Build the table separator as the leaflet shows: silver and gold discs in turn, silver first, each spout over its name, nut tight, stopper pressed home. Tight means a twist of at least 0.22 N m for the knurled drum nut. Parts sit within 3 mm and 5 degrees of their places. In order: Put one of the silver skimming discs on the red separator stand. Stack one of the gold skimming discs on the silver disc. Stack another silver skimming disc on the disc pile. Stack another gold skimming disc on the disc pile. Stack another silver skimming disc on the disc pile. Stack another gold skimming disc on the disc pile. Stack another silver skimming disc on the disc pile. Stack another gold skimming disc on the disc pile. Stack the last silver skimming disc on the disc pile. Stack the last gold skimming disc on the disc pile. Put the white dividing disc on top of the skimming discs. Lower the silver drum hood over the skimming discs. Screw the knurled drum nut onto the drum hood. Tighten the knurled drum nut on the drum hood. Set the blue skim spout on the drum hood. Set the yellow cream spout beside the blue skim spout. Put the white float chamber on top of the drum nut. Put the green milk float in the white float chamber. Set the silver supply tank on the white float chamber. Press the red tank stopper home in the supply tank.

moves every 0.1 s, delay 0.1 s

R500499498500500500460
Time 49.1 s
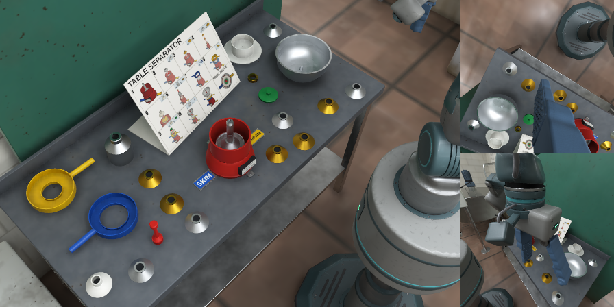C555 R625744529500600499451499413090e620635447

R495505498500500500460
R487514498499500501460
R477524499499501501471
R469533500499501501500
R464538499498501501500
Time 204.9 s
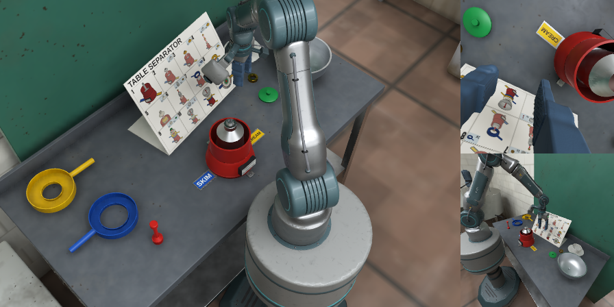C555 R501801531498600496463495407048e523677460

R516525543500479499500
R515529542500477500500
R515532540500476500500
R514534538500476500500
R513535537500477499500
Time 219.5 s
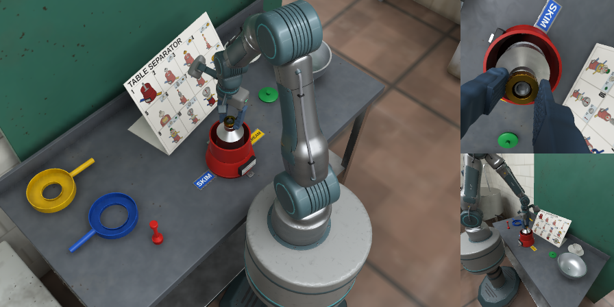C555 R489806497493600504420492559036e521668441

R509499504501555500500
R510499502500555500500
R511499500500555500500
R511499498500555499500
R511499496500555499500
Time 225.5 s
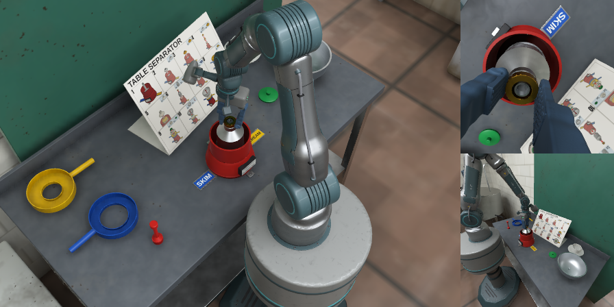C555 R488806496492600502409492540036e521668442

R508499505500556500500
R509499504500555500500
R510499502500555500500
R511499500500555499500
R511499498500555499500
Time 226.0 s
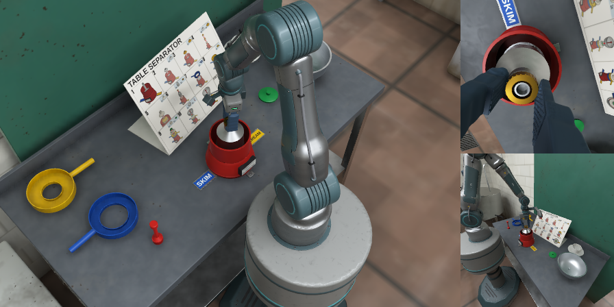C555 R492807499498600508488491599036e522668441

R511499496499555499500
R510499496499548500510
R504499499500508500500
R497499503500466499500
R491499503500445499500
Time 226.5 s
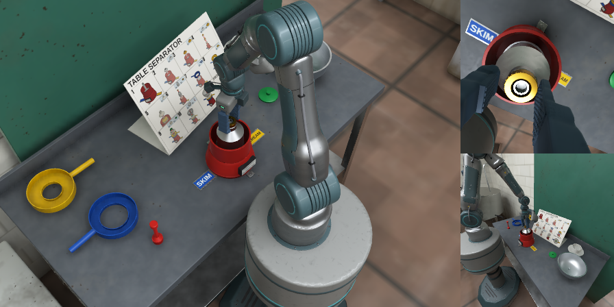C555 R495807498503600508543492590046e521668441

R489499501500442499500
R489498497501442500500
R490498495501442501500
R492498493500442500500
R493499491500442500500
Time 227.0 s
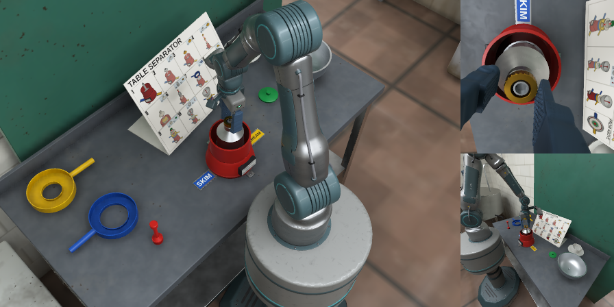C555 R490806498495600507441492581046e521668441

R494499489500442500500
R497499488500442500500
R499499488500442501500
R501499488500442501500
R504499489500443500500
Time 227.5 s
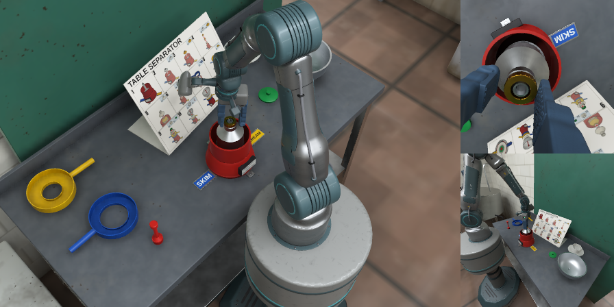C555 R487807493492600499401492486046e521668441

R506499489500443499500
R508499491500442499500
R509499494500446500500
R506499496499466500500
R503499498
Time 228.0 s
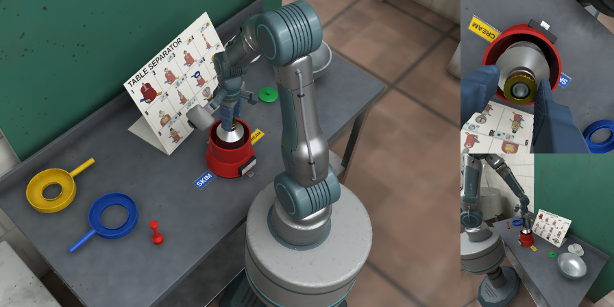C555 R491807489496600493460492409046e521668441

hold
hold
R497498501500524500484
R494499504500547500500
R493499506500557500500
